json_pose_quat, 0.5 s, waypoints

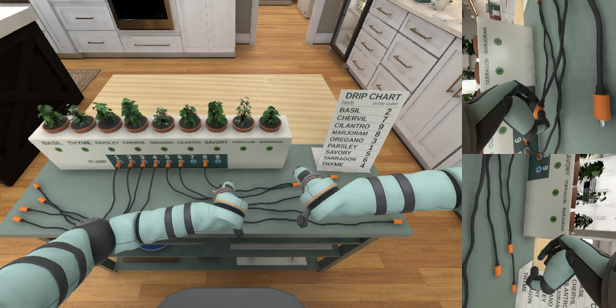R 447 -236 898, 29 -57 -77, 89 45 0, 8, tips 15 25 91, 15 54 92, 5 37 62. L 446 46 824, 26 55 -80, -88 47 3, 2, tips 15 -30 89, 16 -50 92, 6 -38 53. Base. Head 0 45. Camera 117 -1 1411, 65 0 -76, 0 -100 0
{"right": {"position": [0.447, -0.236, 0.898], "rotation": [0.292, 0.492, 0.801, -0.179], "gripper": 0.008, "thumb": [0.015, 0.025, 0.091], "index": [0.015, 0.054, 0.092], "middle": [0.005, 0.037, 0.062]}, "left": {"position": [0.446, 0.046, 0.824], "rotation": [0.267, -0.483, 0.815, 0.176], "gripper": 0.002, "thumb": [0.015, -0.030, 0.089], "index": [0.016, -0.050, 0.092], "middle": [0.006, -0.038, 0.053]}, "base": [0.000, 0.000, 0.000], "head": [0.000, 0.778]}

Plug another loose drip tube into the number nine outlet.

{"right": {"gripper": 0.009, "thumb": [0.016, 0.025, 0.090], "middle": [0.005, 0.037, 0.063]}, "left": {"position": [0.481, 0.048, 0.842], "rotation": [0.264, -0.330, 0.898, 0.122], "gripper": 0.000, "thumb": [0.017, -0.046, 0.081], "index": [0.018, -0.033, 0.081], "middle": [0.006, -0.037, 0.053]}}
